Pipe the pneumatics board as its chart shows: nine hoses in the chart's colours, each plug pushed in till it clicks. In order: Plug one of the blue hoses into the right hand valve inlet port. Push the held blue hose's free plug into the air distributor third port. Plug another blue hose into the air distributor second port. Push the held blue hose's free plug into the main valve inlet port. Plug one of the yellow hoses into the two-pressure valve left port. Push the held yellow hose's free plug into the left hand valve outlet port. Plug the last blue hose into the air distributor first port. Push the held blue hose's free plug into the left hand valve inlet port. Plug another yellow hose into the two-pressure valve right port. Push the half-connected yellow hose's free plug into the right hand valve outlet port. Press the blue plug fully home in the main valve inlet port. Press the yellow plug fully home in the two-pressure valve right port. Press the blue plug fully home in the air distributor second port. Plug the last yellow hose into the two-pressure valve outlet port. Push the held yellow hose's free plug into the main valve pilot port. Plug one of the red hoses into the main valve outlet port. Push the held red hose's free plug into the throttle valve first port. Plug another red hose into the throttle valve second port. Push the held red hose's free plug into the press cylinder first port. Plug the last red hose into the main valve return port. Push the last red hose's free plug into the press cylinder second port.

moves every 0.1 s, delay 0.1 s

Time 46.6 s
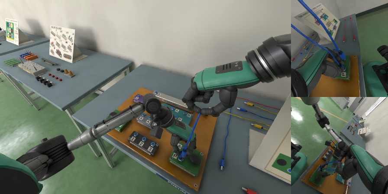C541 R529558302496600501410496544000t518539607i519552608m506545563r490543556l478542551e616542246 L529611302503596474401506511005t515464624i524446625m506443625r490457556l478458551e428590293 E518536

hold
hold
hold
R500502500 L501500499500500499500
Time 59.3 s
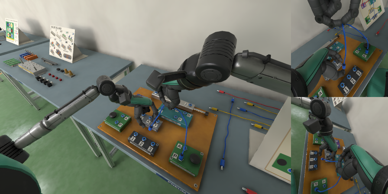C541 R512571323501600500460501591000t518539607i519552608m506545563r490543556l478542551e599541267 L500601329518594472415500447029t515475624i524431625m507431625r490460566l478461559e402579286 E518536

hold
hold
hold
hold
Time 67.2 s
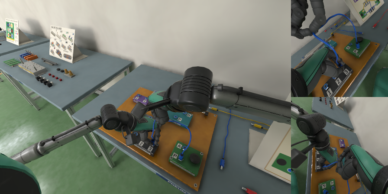C541 R505583318501600501460500591000t518539607i519552608m506545563r490543556l478542551e596547269 L504616317520597485415509448003t517463624i524447625m506444624r490457556l478458551e397582276 E518536

hold
L499508499
L499509499t497486495i498507497m499509496
hold
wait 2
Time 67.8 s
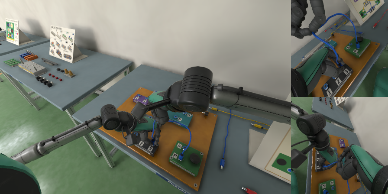C541 R505583318501600501460500591000t518539607i519552608m506545563r490543556l478542551e596547269 L504616317520597485415509448003t518463624i525448625m506443624r490457556l478458551e397582276 E518536

hold
L499504500t496486495i498505498m500509497
L499500500
L499499500
L499498500500500500500
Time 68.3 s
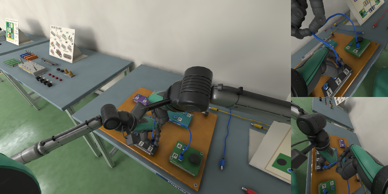C541 R505583318501600501460500591000t518539607i519552608m506545563r490543556l478542551e596547269 L504616316519597484415508447003t517463624i524447625m506443625r490457556l478458551e397582276 E518536

hold
hold
L500500500t497490497i498504499m499508497
R500501500t500502498i500500498m500500502r500499502l500499501 Lt499497499i499501500m500503499
Rt499491501i498513500m500500504r500499503l501499503 Lt500501500i500499500m500499500
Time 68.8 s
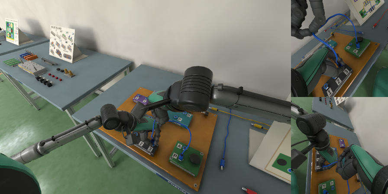C541 R505583318501600501460500591000t518539607i519552608m506545563r490543556l478542551e596547269 L504616316519597485415509447004t517464624i524447625m506443625r490457556l478458551e397582276 E518536

Rt499483499i498520500m500497508r500498508l501498507 L499501500m500498500
Rt499482501m500499509r500499505l500499505 Lt500501500i500498500m500498500
Ri499512500m500500507l500499503 Lt500502500i500498500m500498500
Rt500495500i499505500r500500502l500500502 Lt499506500i501492500m500494500r500501501l500501501
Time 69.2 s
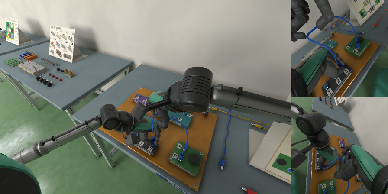C541 R505583318501600501460500591019t516522607i517571608m506543572r490541563l478540557e596547269 L504616316519597485415508448008t517465624i524444626m506440626r490457556l478458551e397582276 E518536

Rt500498499 Lt499511500i500485499m500489499r500501502l500502504
Rr500500502 Lt498508500m500492499r500502506l500501503
Rr500500502l500500502 Li499493500m500496500r500501504l501502503
Lr500501507l501501504
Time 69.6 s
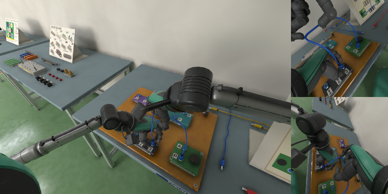C541 R505583318501600501460500591025t517520606i516574608m506544574r490541565l478539558e596547269 L504616316519597484415508447029t516474624i524430625m506431625r490459560l478460554e397582276 E518536

Lr500501505l501501504
Li500501500r500501503l500499503
Lr500500502l500500502
Lr500500501
hold
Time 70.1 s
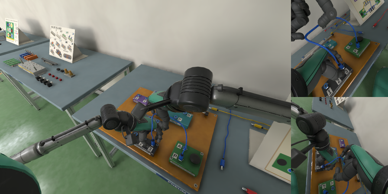C541 R505583318501600501460500591025t517520606i516574608m506544574r490541566l478539560e596547269 L504616316519597484415508447029t515475624i524431625m506431625r490460566l478461559e397582276 E518536

L500499500
R500498499 L499495502
R500495499 L494490505
R500492500 L484486509
R499488500 L473485511
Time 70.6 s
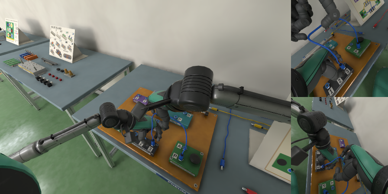C541 R506582317501600501460500591025t517520606i516574608m506544574r490541566l478539560e596547269 L502614317519597484415508447029t515475624i524431625m506431625r490460566l478461560e396580277 E518536

R499485500e500490502 L463485512
R500483499 L457486511
R500481500 L457484510
R500480500 L462480509e476446492
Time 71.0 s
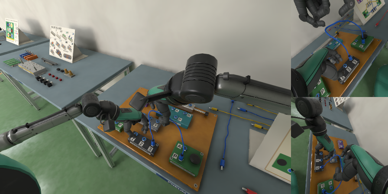C541 R506577318501600501460500591025t517520606i516574608m506544574r490541566l478539560e596544270 L487608323519597485415509447029t515475624i524431625m506431625r490460566l478461560e385566274 E518536

R500478500 L475470504e485461492
R500478500 L486460498500501500500
R500481499 L490454495
R500484499 L491455495
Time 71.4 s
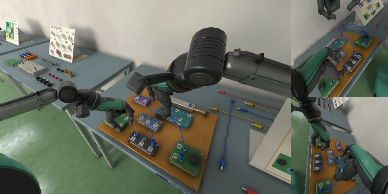C541 R505567318501600501460500592025t517519606i516574608m506544574r490541566l478539560e595539271 L475595325520597485415509448029t515475624i524431625m506431625r490460566l478461560e378551270 E518536

R500489500 L493464496
R500493500 L496475497
L498487499
hold
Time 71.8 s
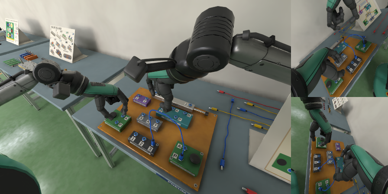C541 R505562318501600501460500591025t517520606i516574608m506544574r490541566l478539560e595537272 L472579323520597485415509448029t515475624i524431625m506431625r490460566l478461560e378554268 E518536

R500500500
hold
Lt500501500
Lt500505502i499494502m500505497
Lt500517502i497481502m499517485
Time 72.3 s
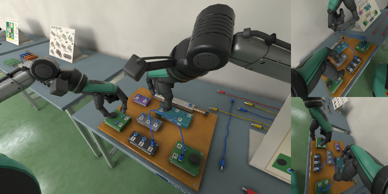C541 R505562318501600501460500592025t517519606i516574608m506544574r490541566l478539560e595537272 L472578323519597485415509448029t515475624i524431625m506431625r490460566l478461560e378554268 E518536

Lt500527501i497471500m499525467
Lt500529498i494473497m500519456
Lt500522497i494482497m501507467
Li495491497m501501485
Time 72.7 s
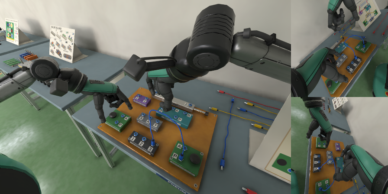C541 R505562318501600501460500592025t517519606i516574608m506544574r490541566l478539560e595537272 L472579323519597485415509448061t515504625i519400625m506457585r490460566l478461560e378554268 E518536

Lm500500495
Li499499500
Lm500500498
Ri500501501
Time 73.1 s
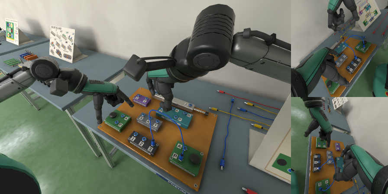C541 R505562318501600501460500592025t517519606i516574608m506544574r490541566l478539560e595537272 L472579323519597485415509448072t515512623i515394623m506457575r490460566l478461560e378554268 E518536

Rt501497506i500506508m499500508
Rt501488515i501517516m499507528
Rt500477517i505525515m499533546
Rt498473510i505523507m501557541
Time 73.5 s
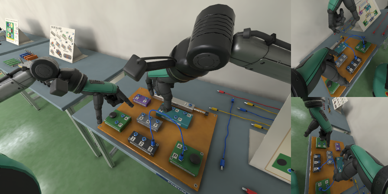C541 R505562318501600501460500592039t518512617i516587621m505546593r490541566l478539560e595537272 L472579323519597485415509448071t515512623i515394624m506457575r490460566l478461560e378554268 E518536

Rt500480502i503512500m501555522
Rt499491499i504504499m500530504
Rt499497499i503501500m500512499
hold
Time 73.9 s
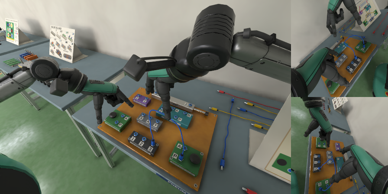C541 R505562318501600501460500592096t516488623i522603625m506603625r490541566l478539560e595537272 L472579323519597485415509448071t515512623i515394624m506457575r490460566l478461560e378554268 E518536

hold
R511498501500500501500t499507501i500496501m500496500 Lt500493501i499503501
R524497503501501502500t500513501i500490501m500489500 Lt500487501i499508501
R539495505502501503500t500516501i500488500m500487500 Lt500485500i500511502
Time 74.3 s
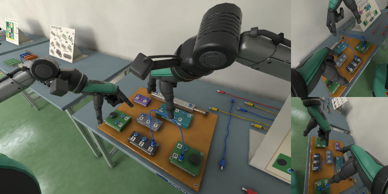C541 R509562318501600501460499592096t515492624i523602626m506603625r490541566l478539560e596537270 L472579323519597485415509448067t515508624i515396624m506457575r490460566l478461560e378554268 E518536

R549494506502502504500t500513500i500492499m500488500 Lt500488495i500512500
R554494507503502504500t500513500i500492499m500488500e533503461 Lt500489489i500512493
R553494507503502504500t500514500i500489500m500488500 Lt501489484i500511489
R553492507502502504500t500514500i500488500m500488500 Lt501491487i501511483
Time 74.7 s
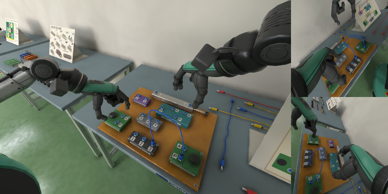C541 R529559321495600505463493592063t515510624i523589625m506587625r490541566l478539560e609540256 L472578323519597485415509448040t515490617i515414622m506457575r490460566l478461560e378554268 E518536

R553493507502502504500t500511500i500488500m500488500 Lt501489492i501510488
R553493506503502504500t500507500i500488500m500489500 Lt501489497i502510493
R553494503503502503500t500501500i500495500m500495500 Lt501489499i501510499
R551493494503502503500t500502500i500495500m500496500 Lt501492500i501512500
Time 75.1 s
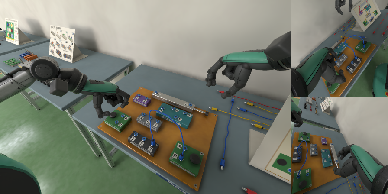C541 R552557324489599509466488593036t515522624i523573625m506572625r490541566l478539560e619541239 L472578323519597485415509448020t517477606i517427607m506457575r490460566l478461560e378554268 E518536

R548493484503502504500i500499500m500499500l501500499 Lt501495500i501505500
R546493477503502504500t500506499i500496499m500496499r500500498l501500498 Lt501497500i501505500
R546493474502502504500t500501500i500499500m500499500r500499500l501500500 Lt500501500i500501500
R546492473502503504500t500504500i500497500m500498500r500500499l500500499 Lt499504499i500505499m500500499r500500499l500500499
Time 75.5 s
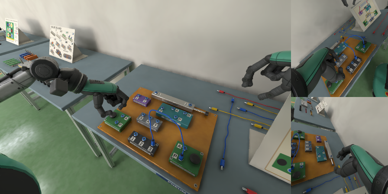C541 R573554317484598513469482593029t515526624i523570625m506569625r490541565l479539559e624539218 L472578323519597485415509448009t518470607i518435608m506457575r490460566l478461560e378554268 E518536

R546493473503503504500t500498501i500500501m500501501r500500501l500500501 Lt499502500i500502500m500499500r499500500l501500500
R546493472503502504500t500498500 Lt500498500i500501500r499500500
R545493473502502504500i500501500 Lt500495499i500503499m500500499r500500499l500500499
R536494479502502503500e491491471 Lt500499500i500499500m500500501r501500500l500499500
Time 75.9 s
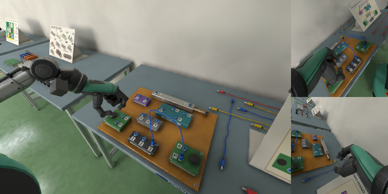C541 R593551305479596518474477594030t515524624i523570626m506570626r490540566l479539559e622531195 L472578323519597485415509448010t517471606i518438608m506456574r489460566l479461559e378554268 E518536

R525496485501501502500e493495481 Lt500499500i500501500m500501500
R513498493e497498492 Lt500499501i500499501m500500501r500500501l500500501
R504500498
R500500500500500500500
